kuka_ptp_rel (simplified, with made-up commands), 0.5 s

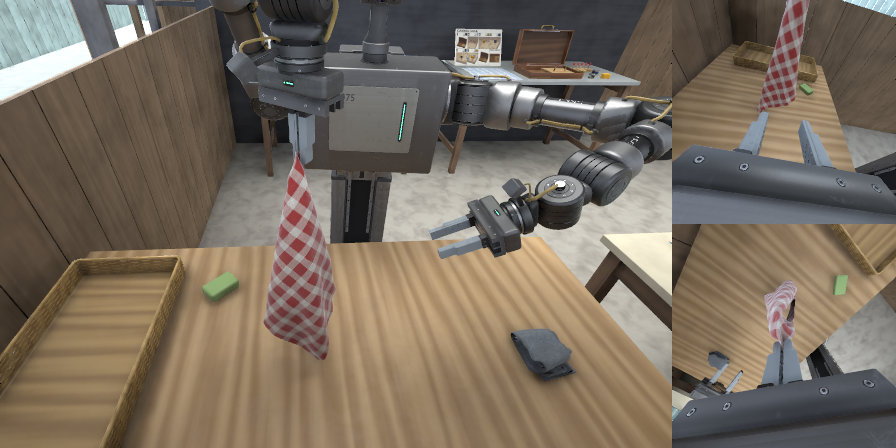R joints 148 8 -126 87 -70 58 10, 501 -129 457, 0 0 -100, -50 -87 0, 2. L joints 101 56 -109 120 -15 20 -99, 484 121 280, 8 -90 -42, -100 -9 0, 43. Torso joints 727. Base. Camera 966 -69 683, -79 -1 -61, -4 100 3

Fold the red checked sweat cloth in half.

R: GRIP(0.0)
